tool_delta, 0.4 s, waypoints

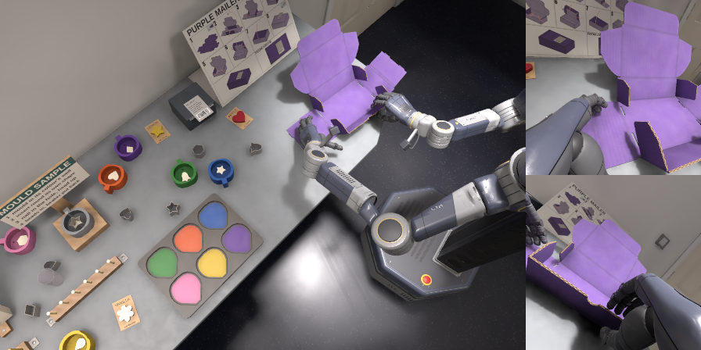R 406 1138 741, -35 83 44, -52 -56 64, 26, tips 15 26 124, 21 67 125, 4 67 125, -12 68 122, -28 70 109. L 220 1147 658, 62 67 41, 61 -8 -79, 96, tips 15 30 113, 21 -122 113, 4 -123 114, -13 -124 110, -29 -118 91. Base. Camera 1183, 0 92 40, 100 -1 0

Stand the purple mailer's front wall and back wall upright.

R500500500500500500490t500505500i500495500m500496500r500495500l500495500 L500500500t500500500i499499500m500500500r500501500l500499499 B500500500
